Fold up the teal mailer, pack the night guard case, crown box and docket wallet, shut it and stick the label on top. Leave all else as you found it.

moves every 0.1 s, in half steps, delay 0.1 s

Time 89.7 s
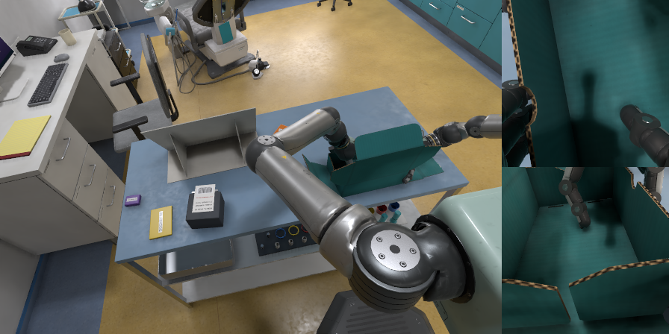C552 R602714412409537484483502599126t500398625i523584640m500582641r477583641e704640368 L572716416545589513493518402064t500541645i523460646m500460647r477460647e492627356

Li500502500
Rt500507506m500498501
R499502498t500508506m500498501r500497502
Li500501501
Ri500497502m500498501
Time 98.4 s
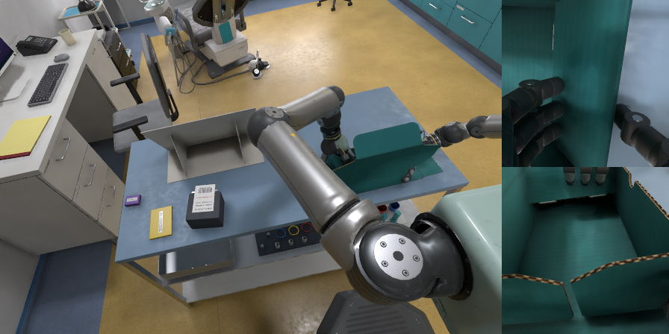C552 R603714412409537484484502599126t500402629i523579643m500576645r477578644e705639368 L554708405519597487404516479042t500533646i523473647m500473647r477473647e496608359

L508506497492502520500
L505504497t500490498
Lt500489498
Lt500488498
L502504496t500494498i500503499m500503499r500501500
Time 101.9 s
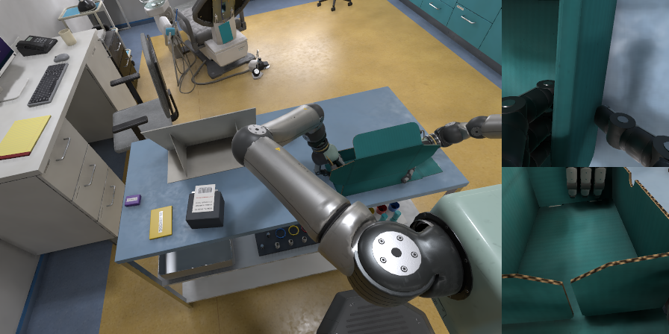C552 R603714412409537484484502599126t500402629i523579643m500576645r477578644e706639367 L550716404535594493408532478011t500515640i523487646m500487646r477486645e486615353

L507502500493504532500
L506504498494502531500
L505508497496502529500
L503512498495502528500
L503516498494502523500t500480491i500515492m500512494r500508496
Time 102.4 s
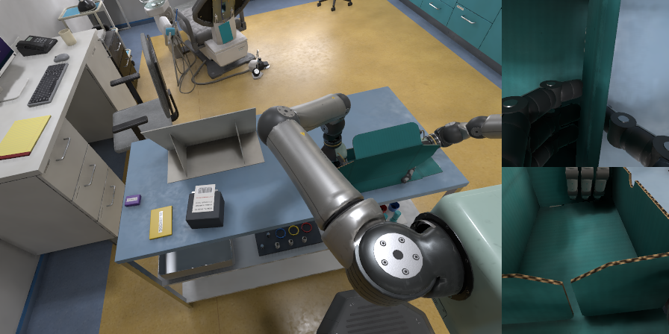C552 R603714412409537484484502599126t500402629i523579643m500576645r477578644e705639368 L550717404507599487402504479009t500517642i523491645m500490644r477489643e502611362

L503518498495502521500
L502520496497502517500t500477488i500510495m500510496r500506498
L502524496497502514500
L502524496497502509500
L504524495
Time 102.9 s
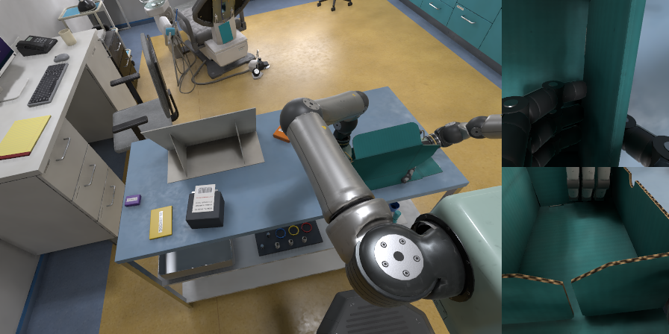C552 R603714412409537484484502599126t500402629i523579643m500577645r477578644e705639368 L550718404490598484403487480006t500516641i523493643m500493643r477492642e515611367

L502522496
L502518496
L502514496499500496500
L502508496500500493500
L501502497502500492500
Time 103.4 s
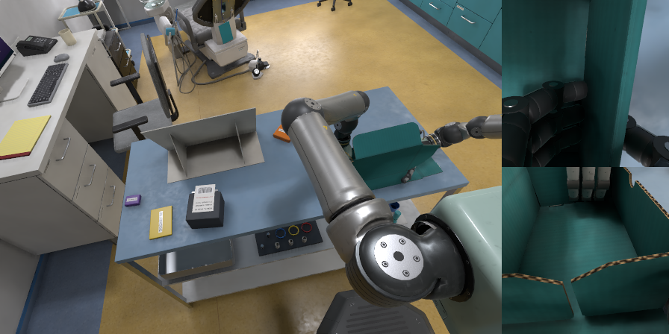C552 R603714412408537484484502599126t500402629i523579643m500576645r477578644e705639368 L550718404491598484403488480006t500516641i523493642m500493643r477492642e516611368

L501498497502502492500
L501498497t500476489i500511496m500511496r500507498
L502498496
L502498496500500500500i500513495m500512495r500508497
hold
L501500497501500497500
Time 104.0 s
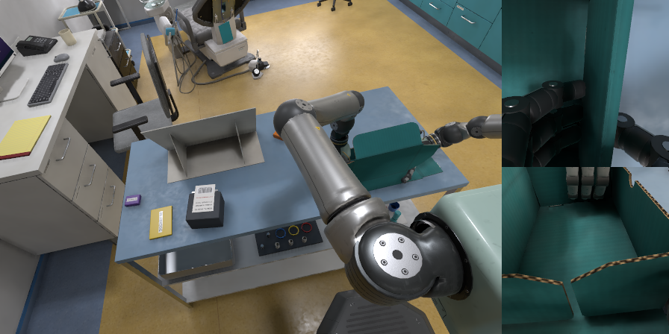C552 R603714412408537484484502599126t500402629i523579643m500576645r477578644e705639367 L550717404496599484402493480006t500515641i523492644m500492644r477491643e511610366

L501498497504500488500e477496491
L498496497506498477500
L495496496506498469500
L496496498505498468500t500476488i500516493m500514494r500510496
L496494498506498469500
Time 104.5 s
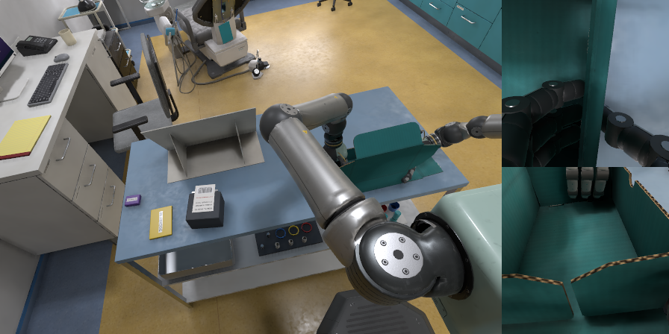C552 R603714412408537484484502599126t500402629i523579643m500576645r477578644e705639368 L550717404510599488403508479005t500514641i523492645m500492644r477491643e501611362

L497494499507498468500
L499494498507498468500t500478489i500518491m500516493r500511495
L499494498507500471500
L501494497505500479500
L502496499
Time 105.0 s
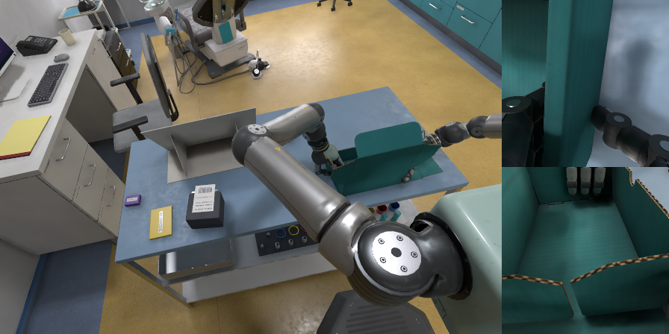C552 R603714412408537484484502599126t500402629i523579643m500577645r477578644e706639367 L549716404537593493409535478004t500512640i523491646m500491646r477491644e485616353

Lt500481491i500520490m500517491r500512494
hold
L506498498500502500500
L506500498497502514500
L509502499495502528500
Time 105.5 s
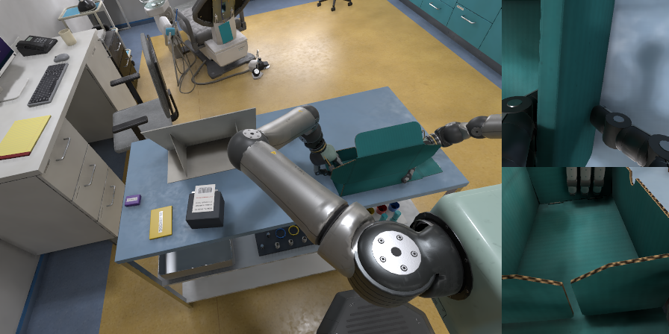C552 R603714412408537484484502599126t500402629i523579643m500577645r477578644e706639367 L549715404539592494410537478003t500512640i523491646m500491646r477491644e484616351

L509504499494504533500
L511506498494504533500
L509506499493504532500
L508508497494504531500e580486540
L508512497495502528500
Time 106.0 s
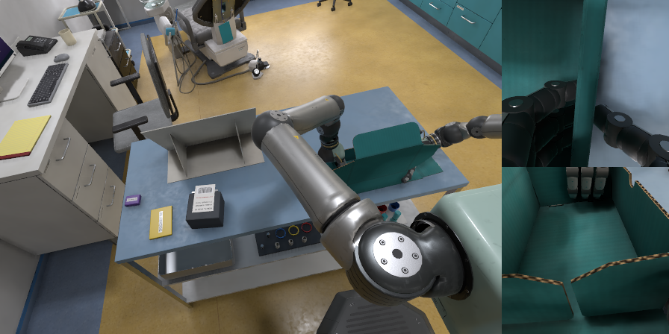C552 R603714412409537484484502599126t500402629i523579643m500577645r477578644e705639368 L550717404512598487403509479003t500514642i523493645m500493645r477493643e500612362

L508516497495502525500t500478489i500516491m500513493r500508496
L507520495494504523500
L505522497495504521500t500475486i500511494m500510495r500507497
L504524495497502517500
L504524495498502511500
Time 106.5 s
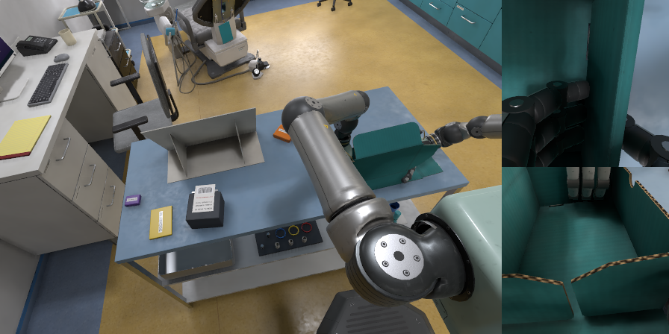C552 R603714412409537484484502599126t500402629i523579643m500577645r477578644e705639368 L550717404491598483403488481003t500516642i523496644m500495643r477494642e517610368

hold
L501520494499502498500
L499514496502500492500
L498508494501500487500
L497502495503500486500
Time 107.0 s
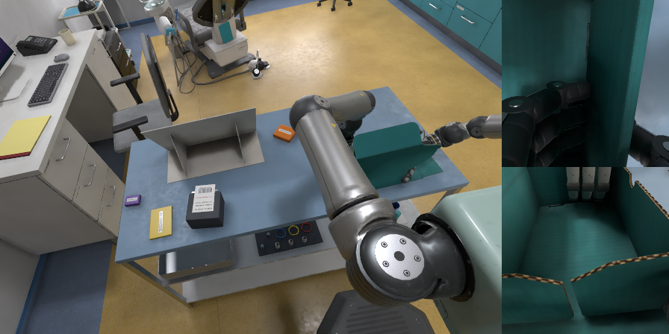C552 R603714412408537484484502599126t500402629i523579643m500577645r477578644e705639368 L550718404485597483403482481004t500517642i523496643m500496642r477495642e519610369

L497498495503500486500
L499498496
L499498496499500496500
Lt500475487i500513494m500512495
hold
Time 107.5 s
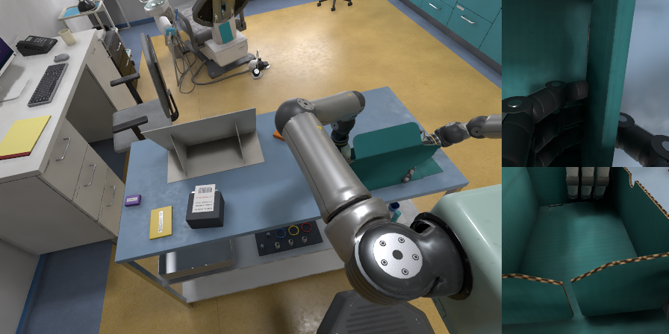C552 R603714412409537484484502599126t500402629i523579643m500577645r477578644e705639367 L550717404496599484402492480004t500515642i523494644m500494643r477494643e512610367

Rt500505504i500496502m500493503r500499500
Rt500502502i500499501m500498501r500499500
Rt500500499i500501500m500501500r500501500
Rt500500499r500501500
Rt500499499i500500499m500500499r500502499
Rt500499499i500500499m500500499
Rt500497498i500502498m500502498r500504497
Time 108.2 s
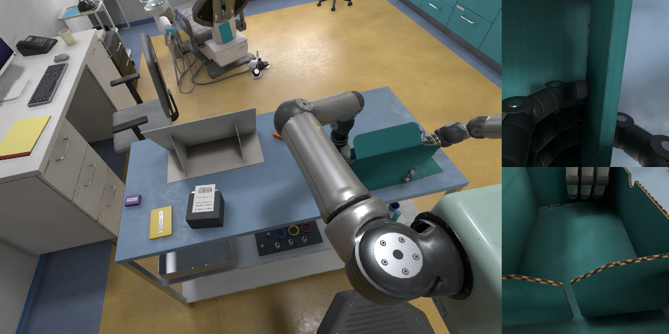C552 R603714412408537484484502599126t500400627i523581642m500579644r477578644e705639367 L550717404496599484402493480004t500515642i523494644m500494644r477494643e511610366

Ri500510493m500510494r500511493
Rt500498498i500519488m500518489r500521486
Rt500499499i500519488m500521487r500527480 Lt500476488i500514493m500513493r500509496
Ri500513492r500525480
Rr500510492
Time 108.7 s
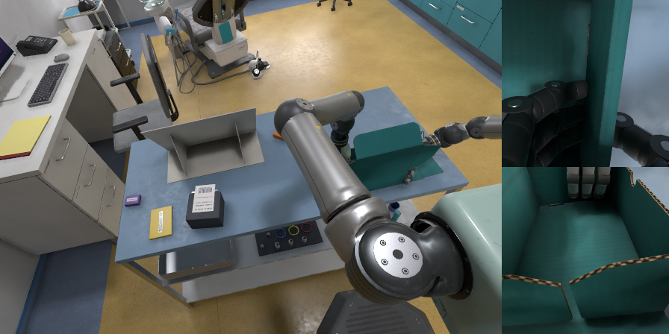C552 R603715412409537484484502599126t500397625i523599631m500597632r477599631e705639368 L550717404496599484402493480003t500515642i523494644m500494644r477493643e512610366

Rr500501499
R501498497m500501499r500495505
R503498498r500499500
R513496501t500501500
R522496504
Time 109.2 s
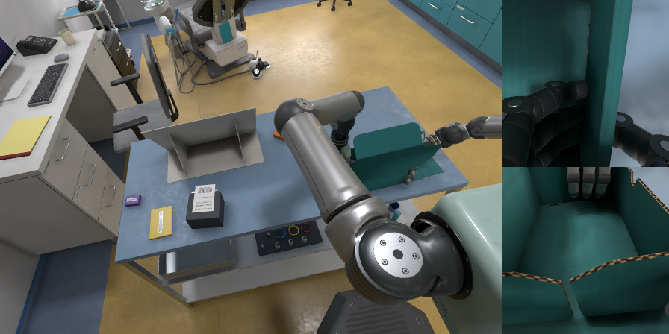C552 R604715412409537484483502599126t500397624i523603628m500602629r477601630e705639367 L550717404496599484402493480003t500515642i523494644m500494644r477493643e512610366

R530494511
R529488521t500499500
R515478543
R501472558
R495478542 L499500498
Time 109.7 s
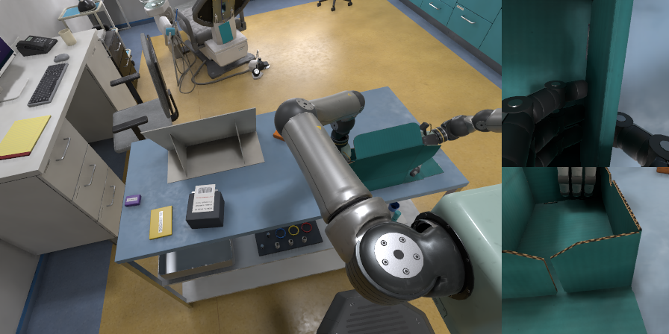C552 R610712418409537484484502599126t500397625i523603629m500602629r477601631e706637368 L550717404496599484402493480003t500515642i523494644m500494644r477493643e512610366

hold
hold
hold
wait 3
R499498496
hold
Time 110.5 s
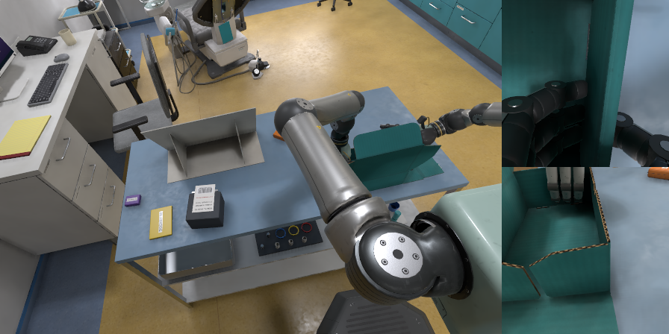C552 R610710423409537484484502599126t500397625i523603628m500602629r477601631e703637370 L550717404496599484402493481003t500515642i523494644m500494644r477493643e512610366

Lt500477488i500515492m500514493
hold
hold
R495458506t500505504i500496503m500496503r500498501
R490418514501500502500t500508507i500492505m500492505r500493503
R482414510509500506500t500511509i500488507m500489507r500491504
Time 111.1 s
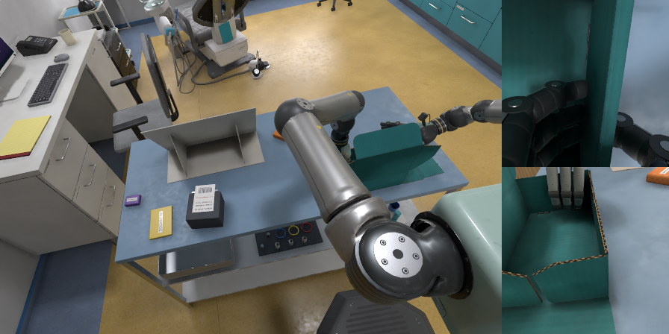C552 R609704424408537484484502599126t500399626i523601630m500600630r477598633e704635370 L550717404496599484402493481003t500515642i523494644m500494644r477493643e512610366

R471434496515500512500t500512510i500488507m500488508r500492503e510484500
R457448483521498517500t500512509i500489507m500488508r500495502
R447458476526498521500t500512509m500490507r500494504
R443468473526500521500t500505503r500494504
R438472472523500520500t500505503i500496503m500495503r500494504
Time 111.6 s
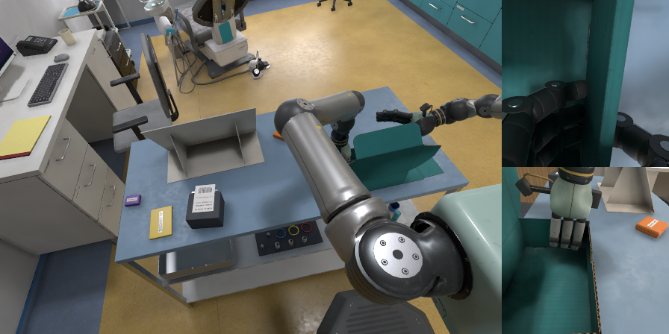C552 R601689423405528488483485597126t500413638i523586639m500585640r477589638e708631368 L550717404496599484402493481003t500515642i523494644m500494644r477493643e512610366

R432480474517500515500t500503502i500496503r500494504
R420488475512500511500i500499500r500499500
R411496476t500499500i500499501r500499501e453518527
R404502476t500501500i500499500r500499500
R409506480t500504502i500497502m500497501r500497502
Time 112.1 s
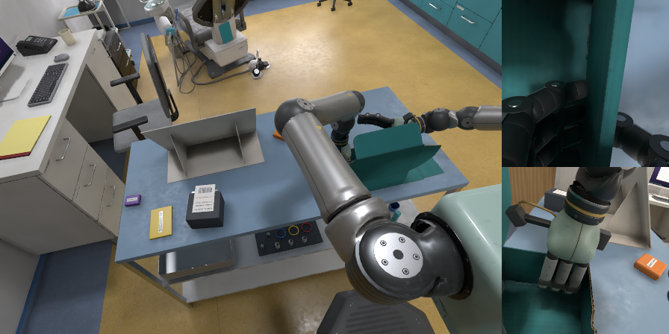C552 R580685416402518491486469594126t500417641i523582641m500581643r477582641e702637370 L550717404496599484402493481003t500515642i523494644m500494644r477493643e512610366

R419512480t500501500i500498501m500499500r500498501
R424514481m500501500
R430516482m500501499 Lt500478489
R434516485502500499500t500499500m500501500e445518516
R441514484e449516513
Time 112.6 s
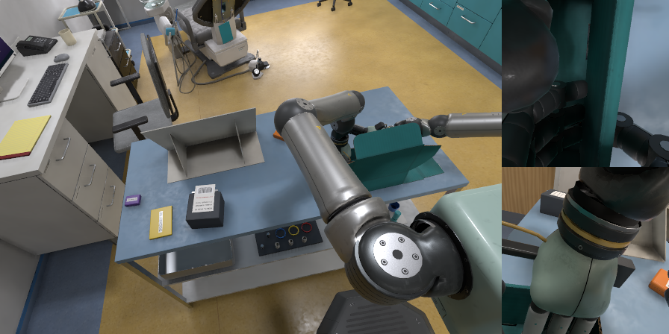C552 R558688412402518491486469594126t500418641i523580643m500581643r477580643e688644376 L550717404496599484402493481003t500515642i523494644m500494644r477493643e512610366

R463508489e468510507
Re488504503
hold
hold
hold
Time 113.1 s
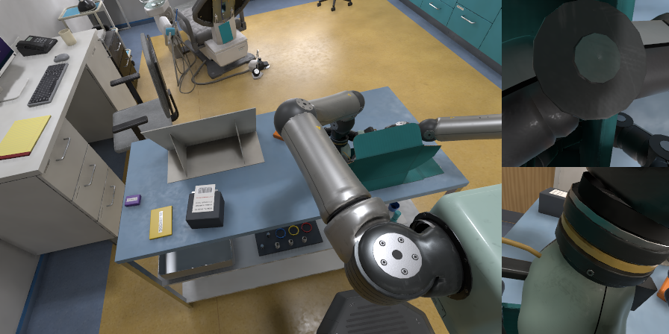C552 R550691410402518491486469594126t500417641i523580643m500581643r477580643e682645378 L550717404496599484402493481004t500515642i523494644m500494644r477493643e512610366

hold
R500508500500502500500 Lt500483492i500512494m500511494r500506497
R500518500500504500500 Lt500489496i500509496m500508496r500503499
R502522499 Lt500494499i500506497m500505498r500501500
R502518499 Lt500497500i500505498m500504499r500500501
R502520499 Lt500498500r500499500
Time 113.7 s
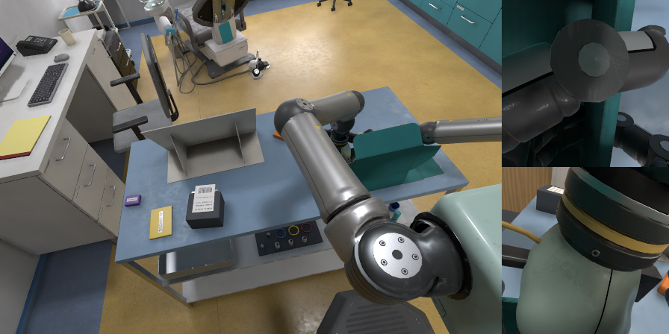C552 R550693410402518493488469594126t500417641i523580643m500581643r477580643e681647377 L550717404496599484402493481005t500516643i523494644m500493644r477493643e512610366

R502526499 Lt500498499i500504498m500503498r500499500
R504530499 L498502497500500500500t500497500i500505499m500504499r500501500
R506532498506502498500 Lr500498502
R507534500 Lt500497500
R510538500 Li500504499r500498501
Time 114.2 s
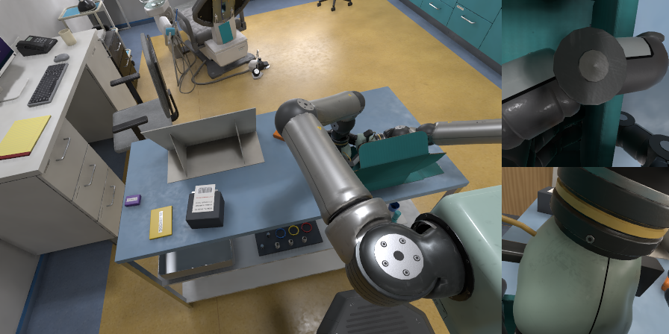C552 R550694410402517492488472595126t500419642i523580643m500581643r477580643e681649376 L550717404496599484402493480006t500517644i523494645m500493645r477491644e512610367

R510540500 Lt500498499m500503499
R511544502t500497498
R513546501
R514548503t500496497
Rt500494497 Li500504498
